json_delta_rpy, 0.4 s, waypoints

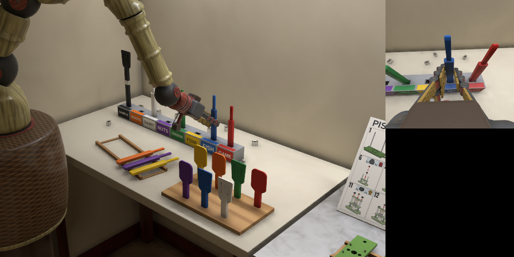R 657 -324 125, 79 -2 -61, -1 -100 1, 21. Base. Camera -670 -1440 889, 67 61 -42, 67 -74 0

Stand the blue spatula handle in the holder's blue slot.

{"arm": {"position": {"x": 0.3, "y": 0.1, "z": -20.2}, "rotation": {"roll": 0.6, "pitch": 0.0, "yaw": 0.0}, "grip": 0.00}, "base": {"forward": 0.4, "left": 0.0, "turn_left": 0.0}}
